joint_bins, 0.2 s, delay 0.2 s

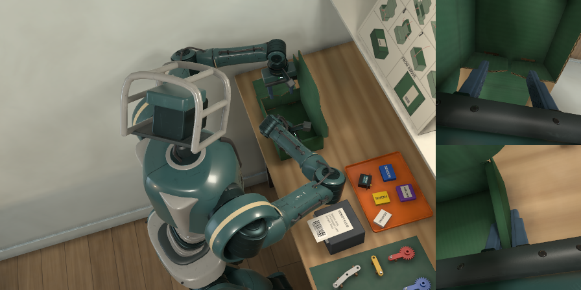R joints 67 -6 -99 82 39 -92 112, 440 88 21, 50 -15 -86, -31 -95 -1, 10. L joints 58 51 -61 91 70 -93 -75, 491 303 79, 1 1 -100, -94 34 -1, 60. Torso joints 398. Base. Camera -161 -821 1591, 19 57 -80, 85 -50 -16

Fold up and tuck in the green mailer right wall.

133 128 135 134 131 120 127 0 133 134 133 138 133 119 134 47 128 128 128 128
